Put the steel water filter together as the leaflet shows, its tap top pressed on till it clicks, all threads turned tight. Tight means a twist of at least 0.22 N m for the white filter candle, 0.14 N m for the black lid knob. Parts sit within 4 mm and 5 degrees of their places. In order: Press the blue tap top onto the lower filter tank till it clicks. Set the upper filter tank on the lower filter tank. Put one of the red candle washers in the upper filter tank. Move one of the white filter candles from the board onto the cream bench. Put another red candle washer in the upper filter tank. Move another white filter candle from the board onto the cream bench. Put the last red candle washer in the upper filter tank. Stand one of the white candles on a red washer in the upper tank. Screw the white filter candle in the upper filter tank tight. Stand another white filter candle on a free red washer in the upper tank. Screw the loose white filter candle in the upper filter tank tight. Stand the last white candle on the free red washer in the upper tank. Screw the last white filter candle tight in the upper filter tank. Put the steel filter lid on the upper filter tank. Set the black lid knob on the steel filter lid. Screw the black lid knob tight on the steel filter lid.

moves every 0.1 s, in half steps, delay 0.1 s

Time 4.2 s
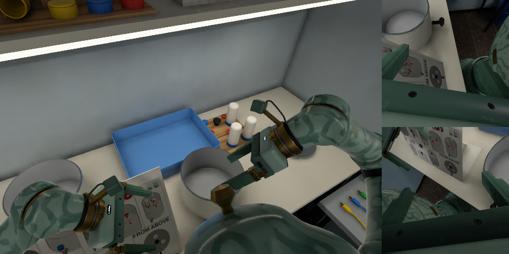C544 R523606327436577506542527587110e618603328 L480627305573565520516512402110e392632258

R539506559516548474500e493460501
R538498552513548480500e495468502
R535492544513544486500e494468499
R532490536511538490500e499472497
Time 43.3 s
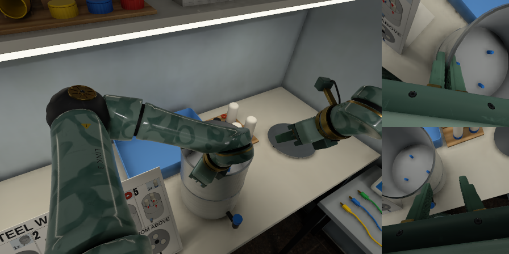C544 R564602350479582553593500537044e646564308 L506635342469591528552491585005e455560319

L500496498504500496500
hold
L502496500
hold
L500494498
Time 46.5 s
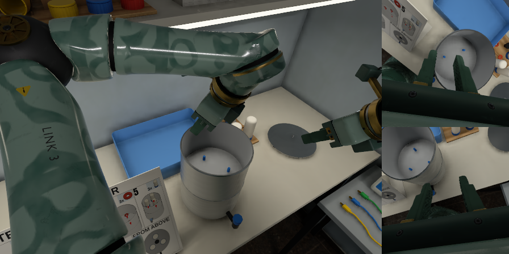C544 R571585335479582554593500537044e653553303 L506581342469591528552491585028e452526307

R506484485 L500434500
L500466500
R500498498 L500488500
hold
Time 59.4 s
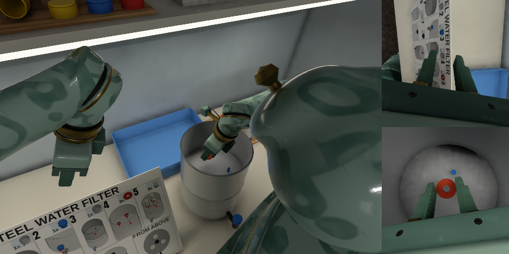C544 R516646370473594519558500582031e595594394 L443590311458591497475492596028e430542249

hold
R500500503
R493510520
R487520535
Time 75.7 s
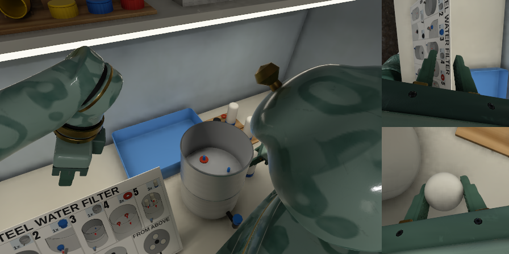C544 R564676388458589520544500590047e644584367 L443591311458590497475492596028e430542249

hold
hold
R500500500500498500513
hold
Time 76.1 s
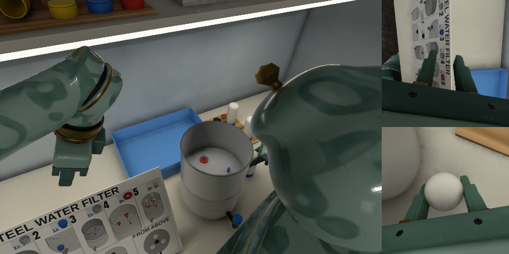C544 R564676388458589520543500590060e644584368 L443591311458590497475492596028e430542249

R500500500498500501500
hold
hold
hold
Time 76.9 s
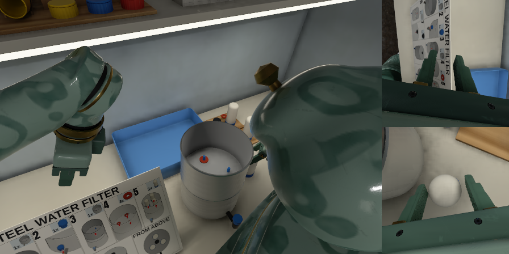C544 R564663389459589521545500589059e648581363 L443591310458590497475492596028e430542249

R494436532494526495500
R488470554490542490500
R487492568489550488500
R488496570491552492496
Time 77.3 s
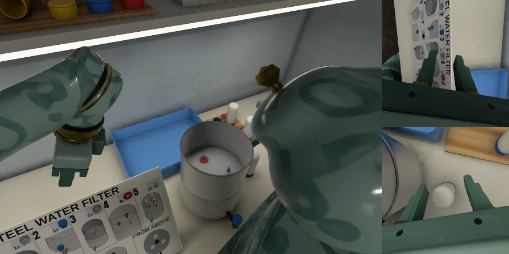C544 R562657399470592525567502574057e644583367 L443591311458590497475492596028e430542249

R488498564494552492500
R488498564497554492500
R488500567500554493500
R488500567502554493496
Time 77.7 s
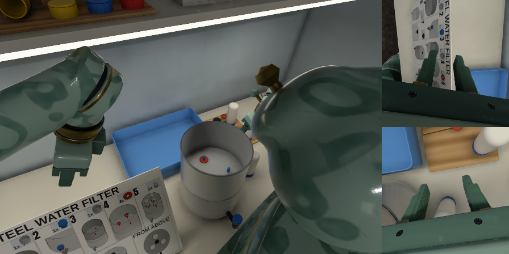C544 R560657413485594530591501542053e635588376 L443590310458590497475492596028e430542249

R490500566504554495500
R490500566505554496500
R488502564508552497500
R490506566510552497495
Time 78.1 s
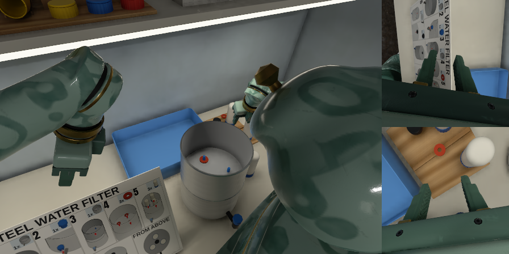C544 R557657429503593536600498498044e623592384 L443591311458590497475492596028e430542249

R488516567513552498500e437516530
R488530564513552498500
R489554558514546499500
R492574549514536499500
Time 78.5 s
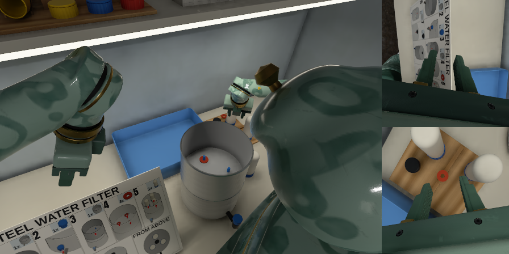C544 R555664441517590540594498465044e609597390 L443591311458590497475492596028e430542249

R496574528510522500500
R499556508
R500532500
hold
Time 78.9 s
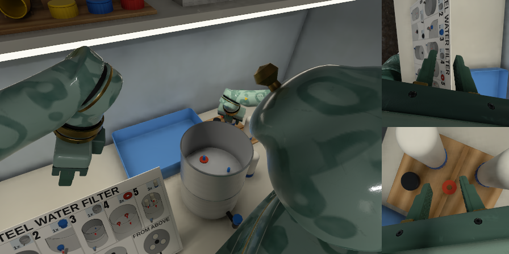C544 R554676445521588542590500456044e603604390 L443591311458590497475492596028e430542249

hold
hold
R494500482
R484500462
R475498444
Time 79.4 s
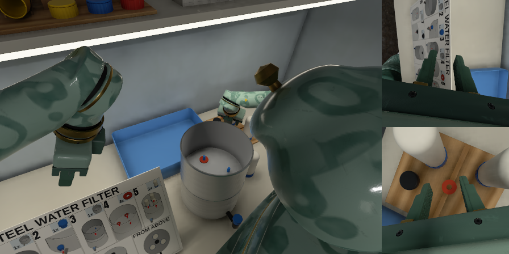C544 R553677442521588542590500456044e603604390 L443591311458590497475492596028e430542249

R470498437e491492504
R476498445e489488506
R483500461e488492504
R491500479
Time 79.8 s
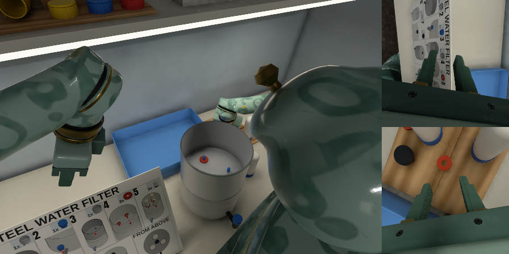C544 R547677430521588543590500457044e601602391 L443591311458591497475492596028e430542249

hold
R502500499
hold
R501500502
R508498517500504500500
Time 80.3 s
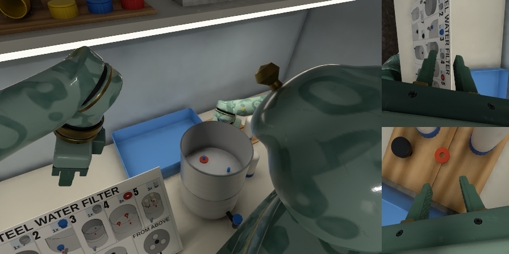C544 R547677429521588542590500456044e601602391 L443591311458591497475492596028e430542249

R517498535500506500500
R524498552500508500500
R529498558500510500500
R526496551500510500500
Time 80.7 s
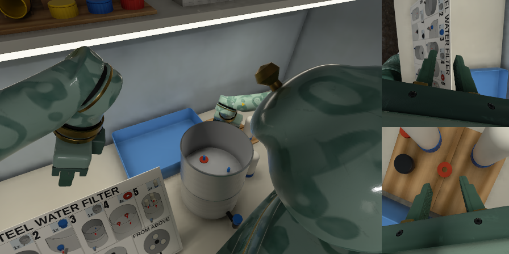C544 R552676439523588541587500451044e601602391 L443591311458590497475492596028e430542249

R519498538500506500500
R509498521
hold
hold
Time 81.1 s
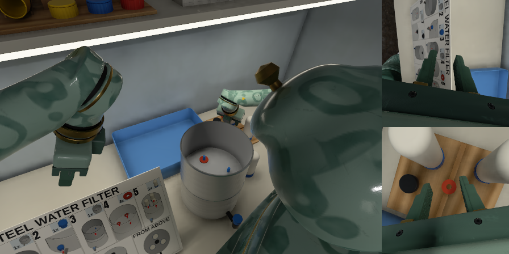C544 R554676444524588540586499449044e601602391 L443591311458591497475492596028e430542249

hold
R486488495
R470474493
R456464491
R452460489e464474512
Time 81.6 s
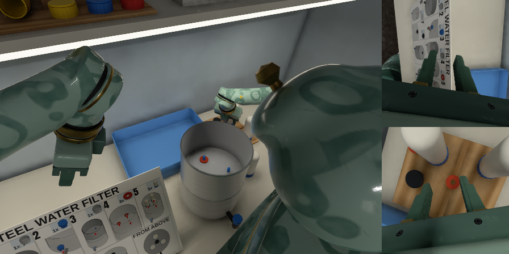C544 R547671443524588540586500449044e597601392 L443591311458590497475492596028e430542249

R457464490e466472511
R468474494e473478508
R484488495
R496494498
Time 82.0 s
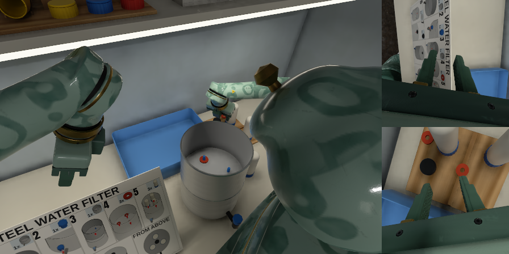C544 R541666442524588540586499449044e592596394 L443591311458590497475492596028e430543249

hold
hold
R515510503500504500500
R532524506500508500500
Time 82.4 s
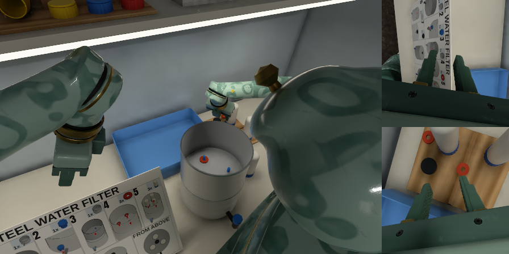C544 R542667442525588540585500448044e592597394 L443591311458591497475492596028e430542249

R546536508501510502500
R552540508501510502500
R543534507500508500500
R532524506500506500500
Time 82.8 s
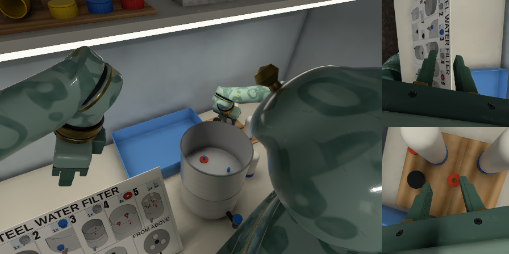C544 R552675444527588538581500442044e597600393 L443591311458590497475492596028e430542249

R517512502
hold
hold
hold
R486488498
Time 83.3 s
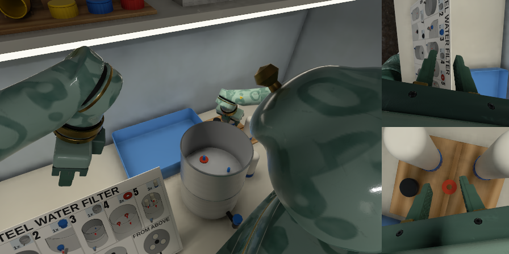C544 R554677444527588538581500441044e598601392 L443591311458591497475492596028e430542249

R469474496
R454464495
R448460494
R456464496502500499500e463478508
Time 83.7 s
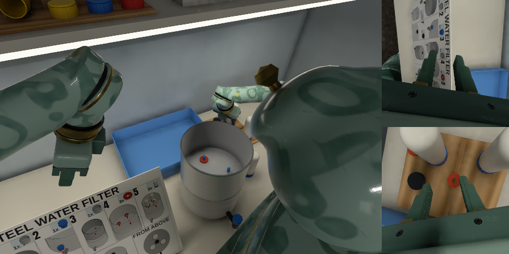C544 R547671443527588538581500441044e592598394 L443591311458590497475492596028e430542249

R468474497e469474506
R483486498
hold
hold
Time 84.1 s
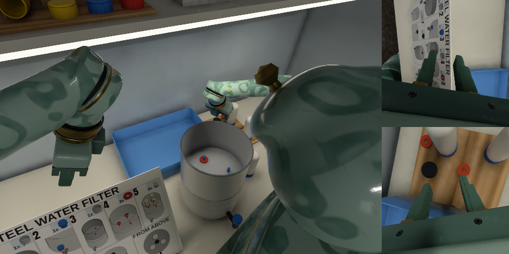C544 R541667443528588538581500441044e588595394 L443591311458590497475492596028e430542249

R500498500
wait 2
R473498498
R445498494
R437500493
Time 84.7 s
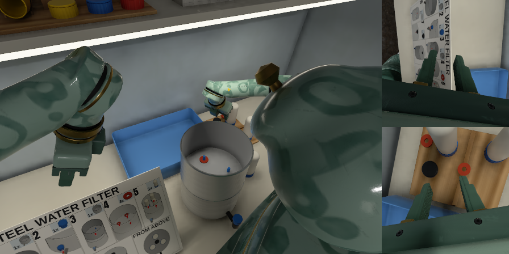C544 R537666443528588538581500441044e583595394 L443590311457590497475492596028e430542249

R445500494
R469498496498500501500e464496499
hold
hold
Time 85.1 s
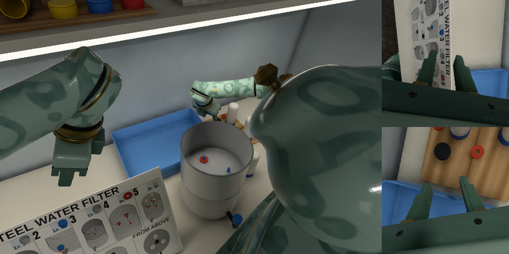C544 R528666442528589537581500441044e576595394 L443591311458590497475492596028e430542249

hold
R518506501
R540516502
R564524504
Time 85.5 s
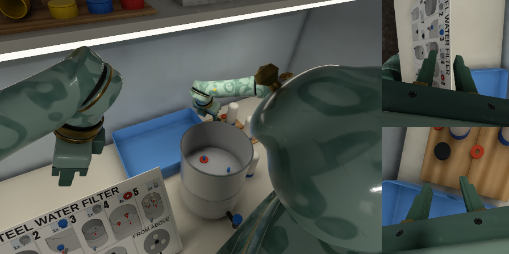C544 R530667442527589538581500441044e579596394 L442591311458591497475492596028e430542249

R579530505
R582530505
R576530505
R561522504
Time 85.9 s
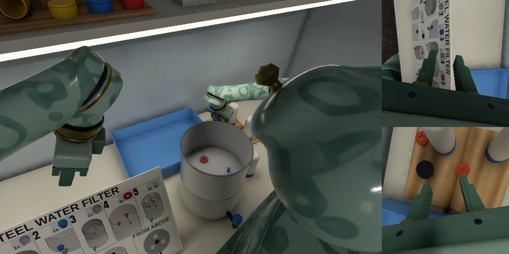C544 R547674443527588538581500441044e593598394 L443591311458591497475492596028e430542249

R542516503502500499500
R521506501
R507502500
hold
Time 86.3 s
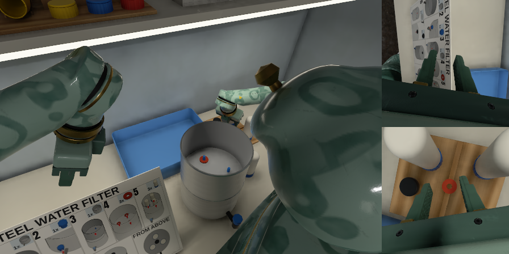C544 R554677444528588539581500441044e597598393 L443591311458591497475492596028e430542249

hold
R486488498
R469474496
R454464495
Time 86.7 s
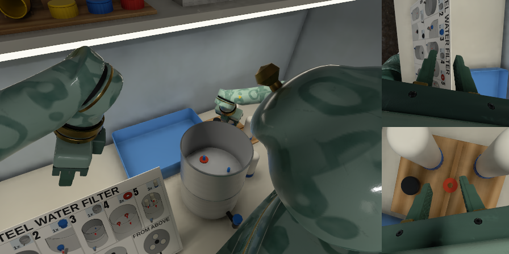C544 R551674443528588538581500441044e595597393 L443591311458590497475492596028e430542249

R448460494
R456464496
R468472497
R483486498
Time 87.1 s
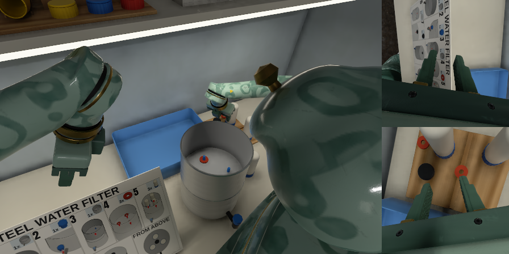C544 R541667443528588538581500441044e589595394 L443591311458590497475492596028e430542249

hold
hold
hold
R480488490
R457476480
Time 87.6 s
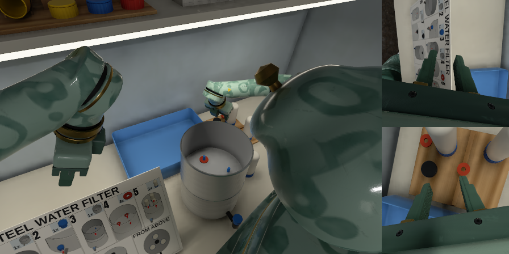C544 R541667442528588538581500441044e587594395 L443591311458590497475492596028e430542249

R438464472
R430460468
R440464470e447472500
R455474477e459470499
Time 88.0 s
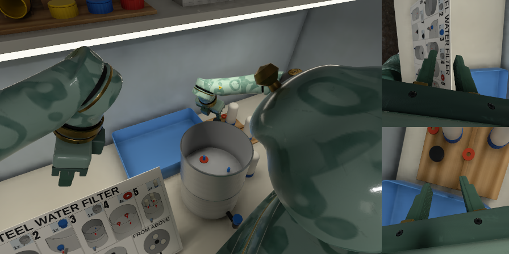C544 R527659436527588538581500441044e577590395 L443591311458590497475492596028e430542249

R476484488
hold
hold
hold
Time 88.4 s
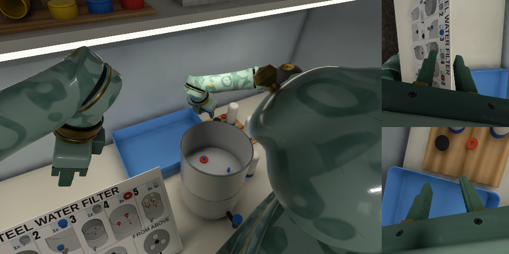C544 R522657434528588538581500441044e574588395 L443591311458590497475492596028e430543249

R522514506
R548530514
R574546521
R591556527
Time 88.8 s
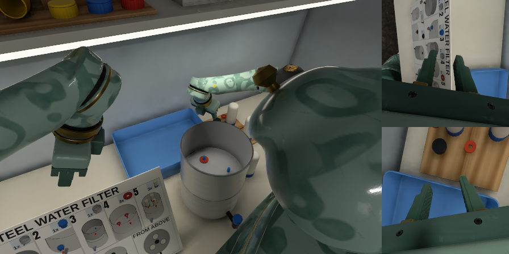C544 R532663437528588538581500441044e581591395 L443591311458591497475492596028e430543249

R593560527
R591558527
R571546521
R551532514498500501500
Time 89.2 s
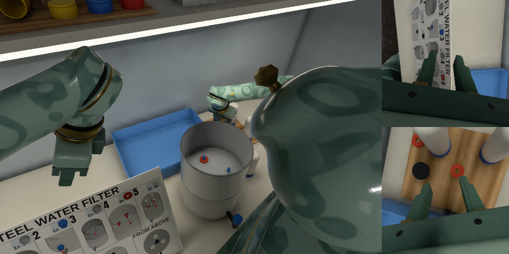C544 R549674442528588538581500441044e594596394 L443591311458591497475492596028e430543249

R528516507
R508504501500500500500
hold
hold
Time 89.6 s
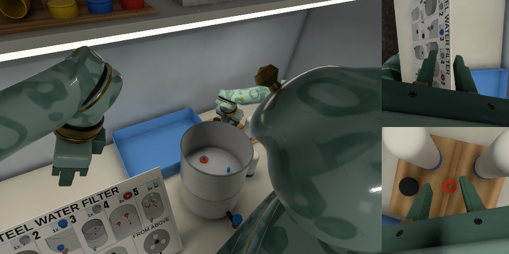C544 R554677444527588538581500441044e597597393 L443591311458591497475492596028e430543249

hold
hold
R503524500
R504548502
R503552500
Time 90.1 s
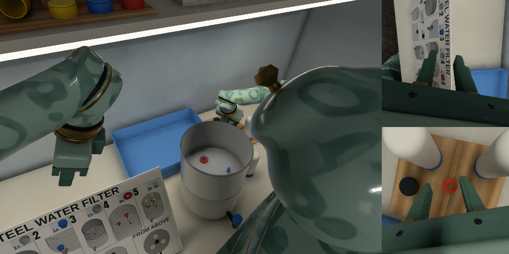C544 R554680444528588538581500441044e595600393 L443591310458590497475492596028e430543249

R500544500
R500534500
R502526499
R500514497
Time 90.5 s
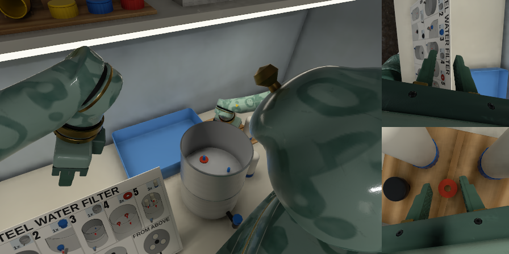C544 R554689444528588538581500441044e593604392 L443591311458591497475492596028e430543249

hold
hold
hold
R500498500500500500483
